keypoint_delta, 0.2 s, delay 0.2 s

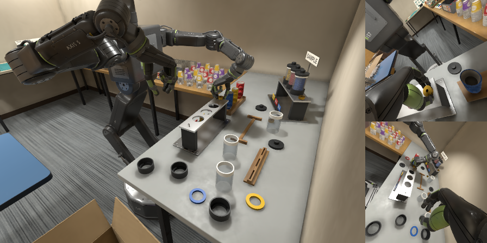R -75 210 525, -1 100 0, 80 1 60, 18, tips 15 30 124, 24 63 125, 6 63 125, -10 40 66, -21 39 60. L 182 424 922, 0 100 -1, 90 -1 -43, 23, tips 17 -28 124, 24 -66 125, 7 -67 125, -10 -43 56, -22 -42 51. Base. Camera 573, -3 53 85, 100 6 0

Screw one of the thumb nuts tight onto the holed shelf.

R499500499505501503497501498t500500500i500500500m500500500r500500500l500500500 L498499498515499492483499507t499510500i500491500m500492500r500502504l500501502 B500500500
